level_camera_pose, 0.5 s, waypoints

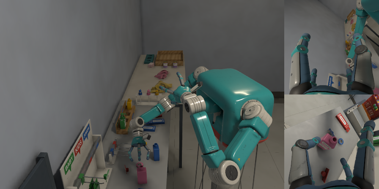R -65 1003 1248, 5 66 -75, -100 -1 -8, 76, tips 0 -45 123, 92 0 112, 0 44 123, -96 0 109. L 132 536 1178, -26 7 96, 94 22 24, 126, tips 0 73 123, 73 0 123, 0 -73 123, -73 0 123. Base. Camera 1956, -2 43 90, 100 5 0
R484751562505566425400499492076t500500500i500500500m500500500r500500500 L533634545474507596594522524126t500500500i500500500m500500500r500500500 B500500500

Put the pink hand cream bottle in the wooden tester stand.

R485758556i504500496 L533634544 B499500500
